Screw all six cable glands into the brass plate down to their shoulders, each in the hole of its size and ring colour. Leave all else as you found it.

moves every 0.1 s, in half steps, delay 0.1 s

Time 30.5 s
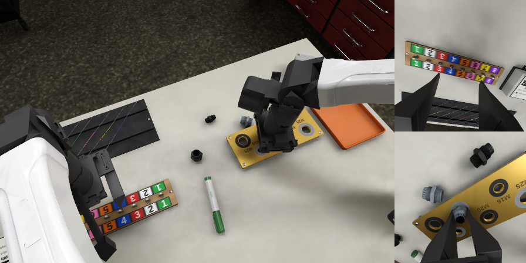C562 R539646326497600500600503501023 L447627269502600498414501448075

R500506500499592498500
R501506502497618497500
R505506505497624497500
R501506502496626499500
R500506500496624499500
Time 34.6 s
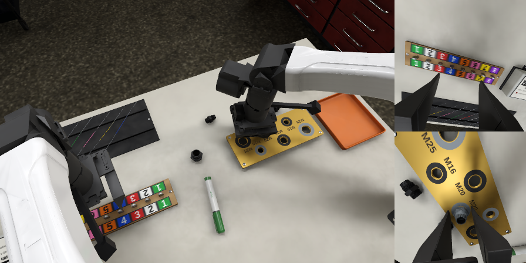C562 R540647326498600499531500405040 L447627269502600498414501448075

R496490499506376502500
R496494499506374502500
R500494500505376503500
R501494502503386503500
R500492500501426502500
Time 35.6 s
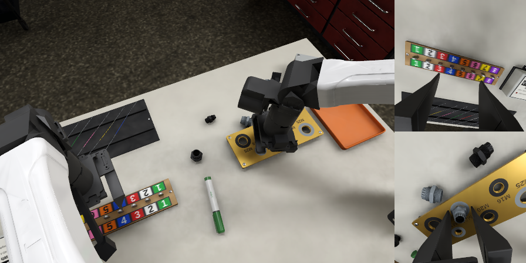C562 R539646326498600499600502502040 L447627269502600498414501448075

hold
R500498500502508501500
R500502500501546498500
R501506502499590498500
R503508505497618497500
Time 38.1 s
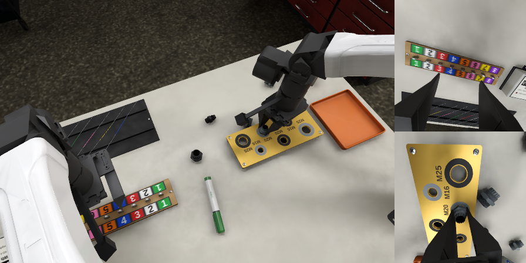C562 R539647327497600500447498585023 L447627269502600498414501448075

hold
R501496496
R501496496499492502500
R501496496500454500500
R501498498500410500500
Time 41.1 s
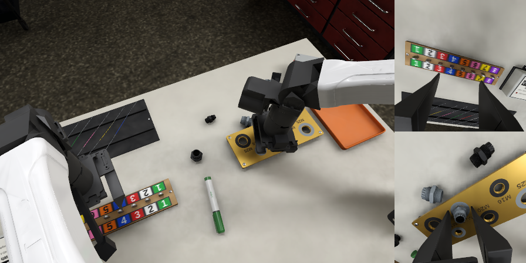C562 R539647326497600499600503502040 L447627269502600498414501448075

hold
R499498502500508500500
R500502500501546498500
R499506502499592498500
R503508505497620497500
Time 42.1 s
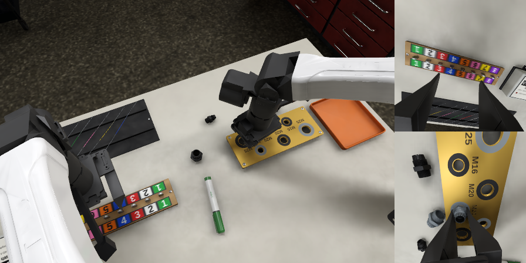C562 R539647327497600500546501411023 L447627269502600498414501448075

R502506501495628497500
R502506501495624497500
R502498501494626500500
R501492498495624503500
R502492499495626503500
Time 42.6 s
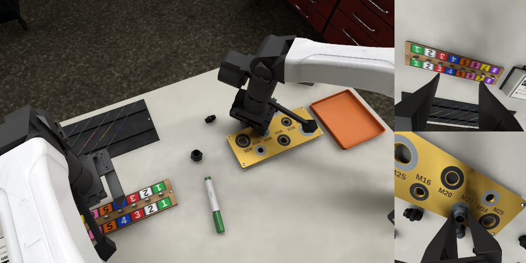C562 R539647327497600500437498423023 L447627269502600498414501448075

R502492499493624502500
R501494498493624502500
R501494498493622502500
R501494498493622502500
R501494498493624502500
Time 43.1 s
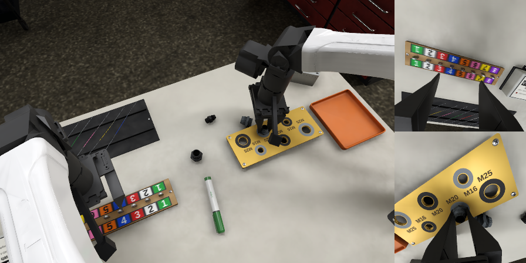C562 R539647327497600501401496516023 L447627269502600498414501448075

R498496493493624502500
R496496491495612503500
R499496496496576501500
R500498500498534501517
hold
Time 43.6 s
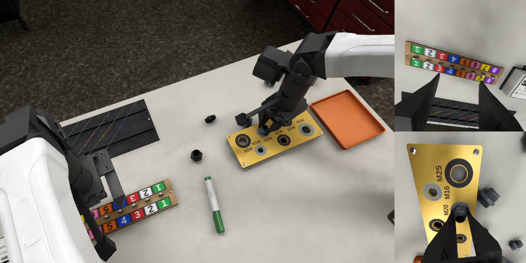C562 R539647327497600500447498585023 L447627269502600498414501448075

R499498496499502502500
hold
R506498493498494499500
R505500495499454498500
R506500493499410498500
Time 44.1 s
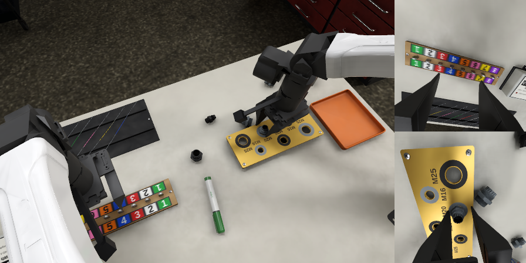C562 R539647327497600501445497583040 L447627269502600498414501448075

R499500496500382500500
R497502495500376500500
R499506498502378499500
R500508500502378499500
R501508498502376499500
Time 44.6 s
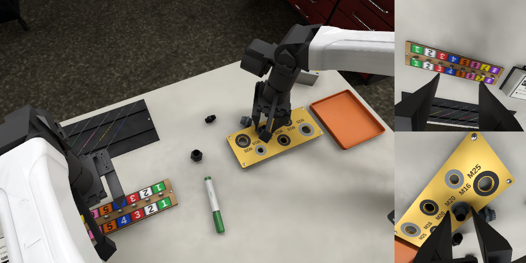C562 R539646326497600500401497511040 L447627269502600498414501448075

R501508498502376499500
R501506498502376499500
R498504499502378499500
R498498501504376501500
R498494501506376502500
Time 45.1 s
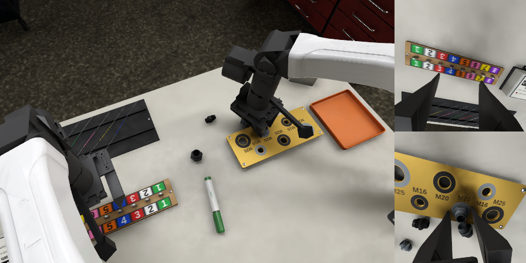C562 R539646326497600499450498413040 L447627269502600498414501448075

R499496502506378502500
R500494500506376502500
R500490500506378502500
R498492501506376502500
R496492499506378502500
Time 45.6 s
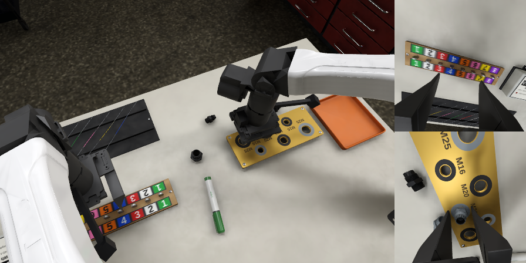C562 R540647326498600499550501414040 L447627269502600498414501448075

R496492499505376503500
R498492499505376503500
R499492502503388505500
R498494499501426502500
R500494500
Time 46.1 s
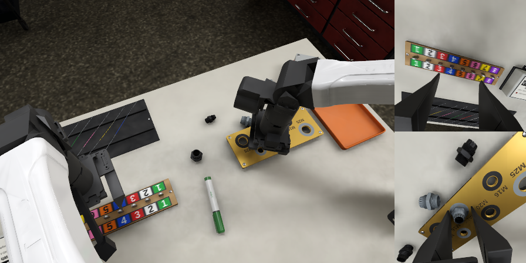C562 R539647327497600499600503495040 L447627269502600498414501448075

hold
hold
R500496500501500502460
R500498500
R502498501500500500500
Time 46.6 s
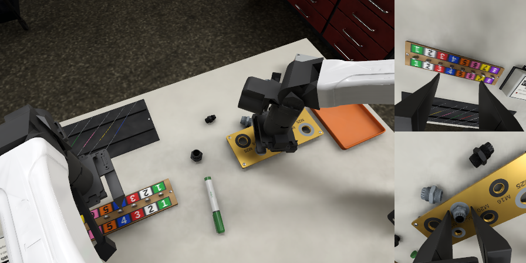C562 R539647326497600500600503502023 L447627269502600498414501448075

R502498501500508500500
R502502499501546498500
R502508501499592498500
R503508503497620497500
R505508505495626497500
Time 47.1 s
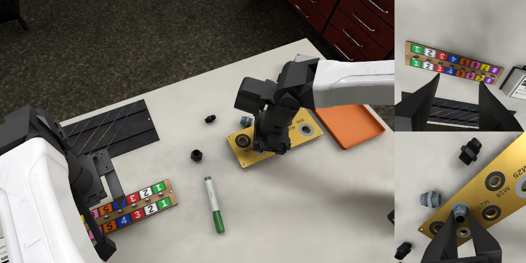C562 R539647326497600500593503464023 L447627269502600498414501448075

R504508501495626497500
R502508501494626498500
R502508501494626498500
R502508501494628498500
R502508501494628498500
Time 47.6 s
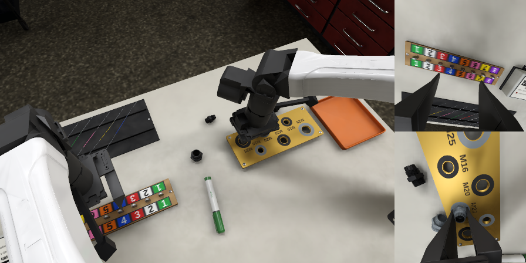C562 R539647327497600500516500401023 L447627269502600498414501448075

R502506501494624498500
R500500500494626498500
R500494500496626501500
R500492500495626503500
R501492498493626502500
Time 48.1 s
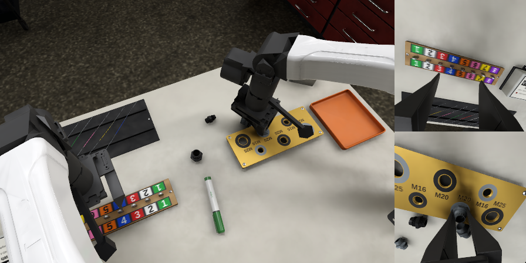C562 R539647327497600500429498430023 L447627269502600498414501448075

R501494498493624502500
R501494498493624502500
R501494498493624502500
R501494498493622502500
R499496496493624502500
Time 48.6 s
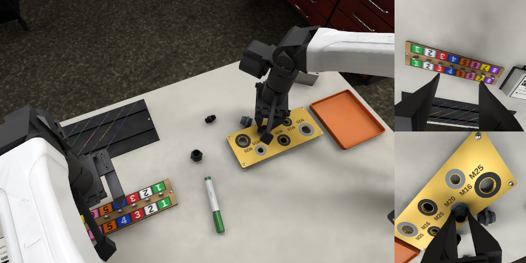C562 R539647327497600500407497537023 L447627269502600498414501448075

R498496491495612503500
R501496496496576501500
R502498501498532499517
hold
hold
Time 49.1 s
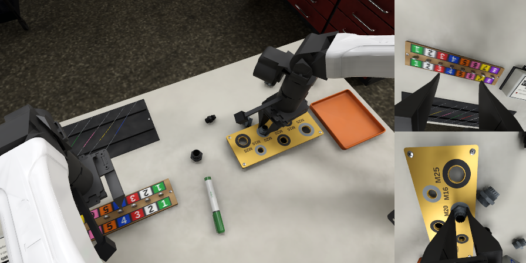C562 R539647327497600501448498585040 L447627269502600498414501448075

hold
R503498497498494499500
R505498497498456499500
R503498497500410500500
R496502499502384501500
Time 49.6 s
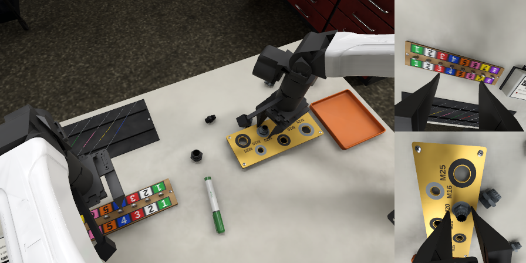C562 R540646326497600500433498574040 L447627269502600498414501448075

R497506497502376501500
R501508498501378498500
R501508498502376499500
R499506498502378499500
R499506496502376499500
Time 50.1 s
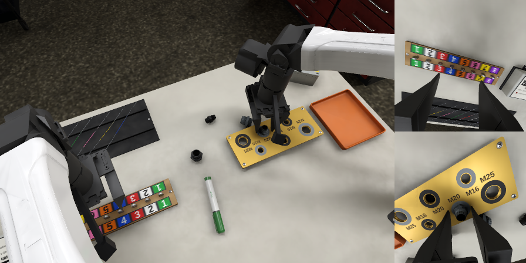C562 R539646326497600500405497468040 L447627269502600498414501448075

R499506498502378499500
R500506500502376499500
R499500502504376501500
R498494501506376502500
R498494501508376502500
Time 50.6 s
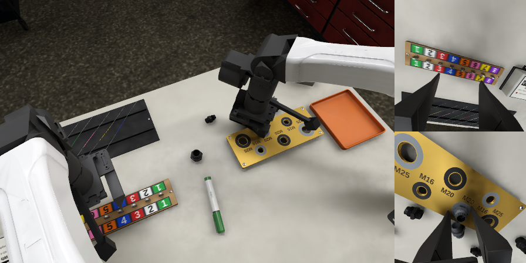C562 R539646326497600499479499402040 L447627269502600498414501448075

R500492500506376502500
R498490499506376502500
R496492501505376503500
R496492499505376503500
R496494499505378503500
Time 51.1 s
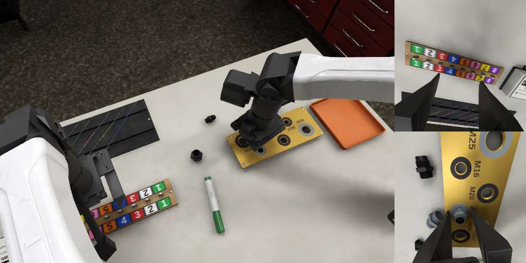C562 R540647327498600500575502434040 L447627269502600498414501448075

R496494499503380503500
R500494500503386503500
R501496498501424502500
hold
hold
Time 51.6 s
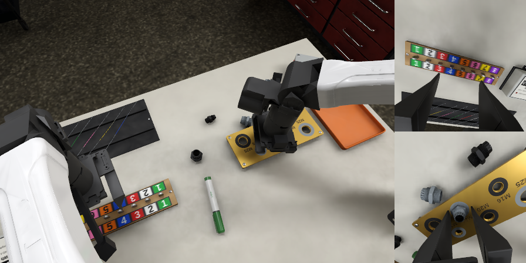C562 R539647327497600499600503502040 L447627269502600498414501448075

hold
R502496501500500500460
R500498500
hold
R502498501500508500500
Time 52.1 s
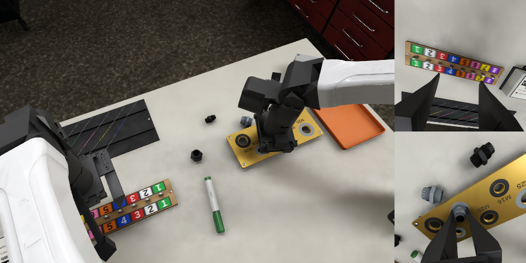C562 R539647326497600499600503502023 L447627269502600498414501448075

R501502498501546498500
R502508501499592498500
R503508503497620497500
R505508505497628497500
R504508501495626497500
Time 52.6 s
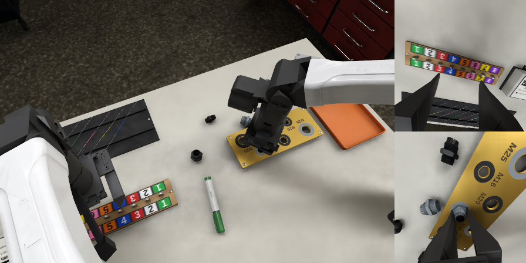C562 R539647327497600500578502437023 L447627269502600498415501448075

R502508501494626498500
R502506501494626498500
R502506499494626498500
R502506499494626498500
R502506499494628498500
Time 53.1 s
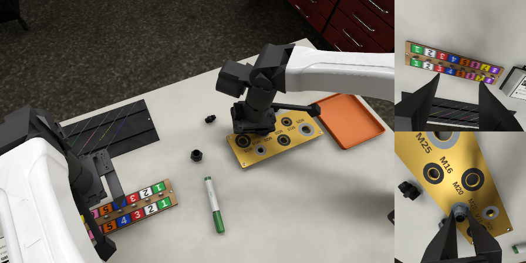C562 R539647327497600500485499401023 L447627269502600498414501448075

R502500501494628498500
R500494500494628500500
R500492500493624502500
R502494499495624503500
R502494499493624502500
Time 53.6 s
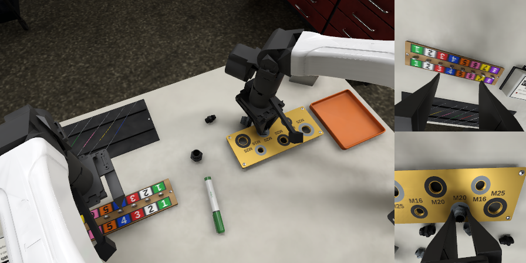C562 R539647327496600500411497455023 L447627269502600498414501448075

R501494498493626502500
R501494498494622500500
R501494498493624502500
R500496494493624502500
R498496491493616502500
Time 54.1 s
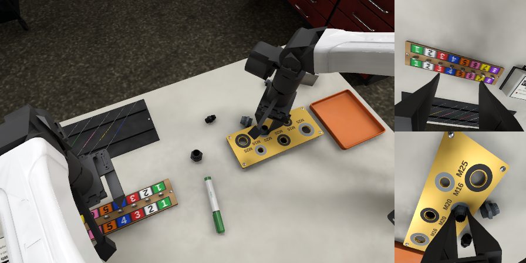C562 R539647326497600501422497563023 L447627269502600498414501448075

R501498496496578501500
R502498499498532499518
R502498499498508499500
hold
hold
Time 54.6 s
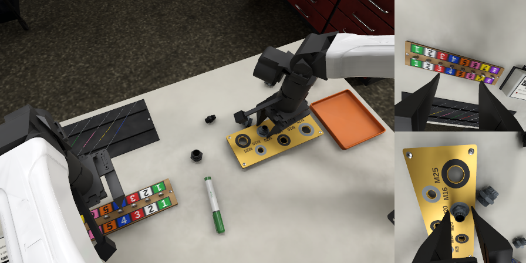C562 R539647327497600500448498585041 L447627269502600498414501448075

R501498496499494502500
R502498499500454500500
R502500499500410500500
R496500499500382500500
R495504495502376501500
R501506498502378501500
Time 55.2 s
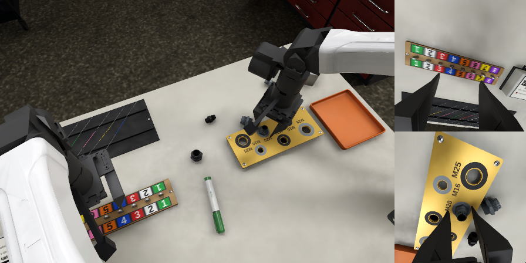C562 R539646326497600499413498549041 L447627269502600498414501448075

R502508499502378499500
R500508500502378499500
R499508498502376499500
R498506499502376499500
R498504499502378499500
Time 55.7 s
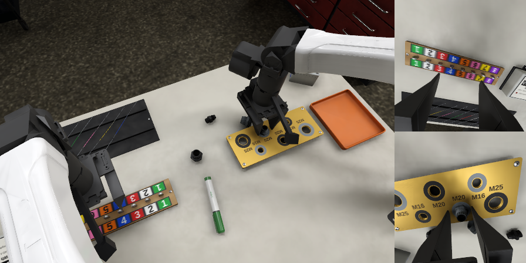C562 R540646326497600499419497441041 L447627269502600498414501448075

R498498501504378501500
R498494501506378502500
R498494501506378502500
R501494498506376502500
R500490500506376502500
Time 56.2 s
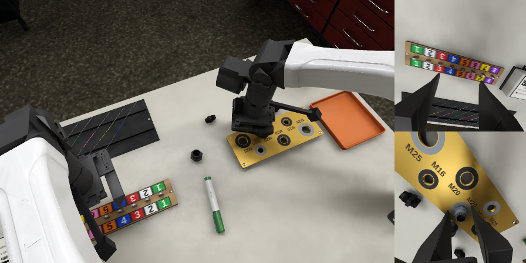C562 R539647326497600499500499400041 L447627269502600498414501448075

R496492501505378503500
R494494500505378503500
R497494497505378503500
R499494498503376503500
R500494500503386503500
